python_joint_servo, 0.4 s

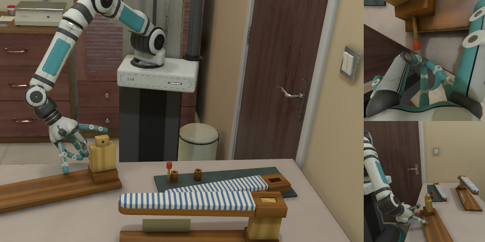R joints 31 49 92 37 65 61, 565 -140 836, 3 62 -79, -43 -70 -57, 11, tips 0 -14 146, 112 -37 130, 8 10 146, -8 11 146, -111 -36 130. Torso joints 652. Base. Camera 1856 264 1629, -90 -5 -44, -9 99 6
arm.servo_j([0.537, 0.847, 1.609, 0.650, 1.128, 1.073])
arm.gripper.move(0.011)
arm.move_thumb(0.000, -0.014, 0.146)
arm.move_index(0.112, -0.037, 0.130)
arm.move_middle(0.008, 0.010, 0.146)
arm.move_ring(-0.008, 0.011, 0.146)
arm.move_little(-0.111, -0.036, 0.130)
torso.move(0.652)
base.move(0.000, 0.000, 0.000)

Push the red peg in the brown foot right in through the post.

arm.servo_j([0.546, 0.908, 1.549, 0.655, 1.200, 1.124])
arm.gripper.move(0.014)
arm.move_thumb(0.000, -0.015, 0.147)
arm.move_index(0.113, -0.037, 0.129)
arm.move_middle(0.008, 0.012, 0.147)
arm.move_ring(-0.009, 0.012, 0.147)
arm.move_little(-0.113, -0.037, 0.129)
